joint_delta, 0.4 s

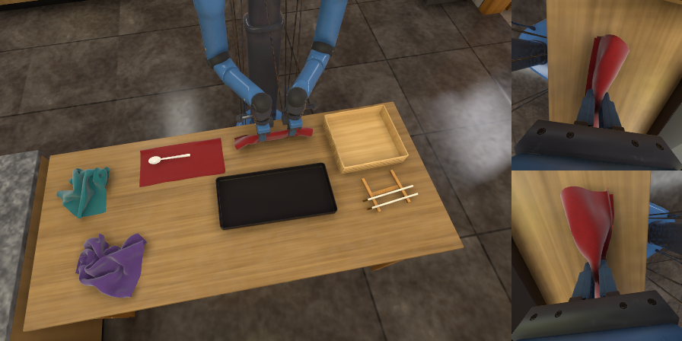R joints -24 -11 113 0 -103 -66, 343 -100 50, 0 0 -100, -100 0 0, 14. L joints -35 -5 108 1 -103 -55, 342 30 49, -1 -1 -100, 100 0 -1, 14. Torso joints 759. Base. Camera 1021 -232 1121, -44 6 -90, 18 98 -2

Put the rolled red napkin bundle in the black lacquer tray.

R529545495500459471497 L519548487498464481496 B500500500
